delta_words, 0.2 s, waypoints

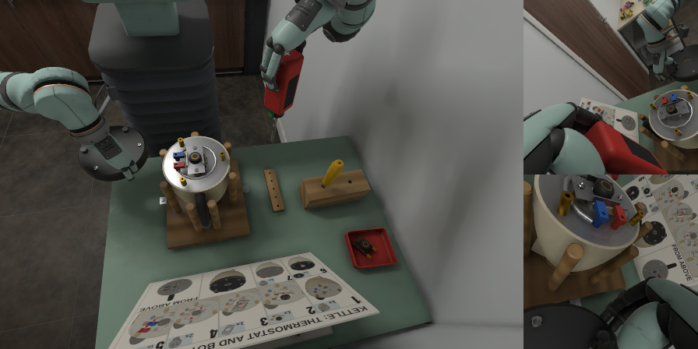R -280 527 312, -23 95 23, 66 32 -68, 21, tips 12 22 104, 18 55 105, 3 55 105. L 54 271 343, 1 100 2, 69 -2 72, 36, tips 11 -12 104, 19 -60 105, 4 -60 105. Base. Camera 693, 7 87 50, 100 -8 0

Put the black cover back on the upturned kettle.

R right 1 up 47 tipaway 0 close 15t502516495i499489497m500495498 L up 1 tipaway 0 close 15t504464489i498522492m500511496 B500500500
